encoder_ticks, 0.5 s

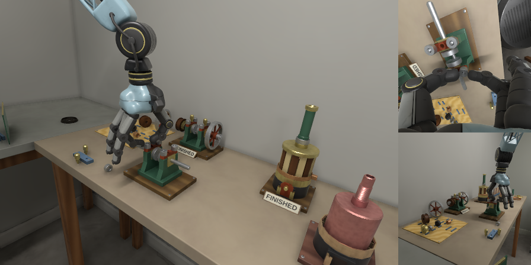R joints -39 42 -61 129 61 40 146, 559 -109 975, 8 -4 -100, -84 53 -9, 15, tips 0 -22 158, 30 95 176, 0 16 160, -30 95 176. Torso joints 567. Base. Camera 68 -464 1253, 87 35 -36, 40 -91 9
1607,2522,1349,3520,2747,2501,3705,15,0,-22,158,30,95,176,0,16,160,-30,95,176,567,0,0,2048

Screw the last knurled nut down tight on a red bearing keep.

1657,2478,1404,3520,2712,2476,3452,24,0,-25,158,30,122,159,0,23,160,-30,122,159,567,0,0,2048
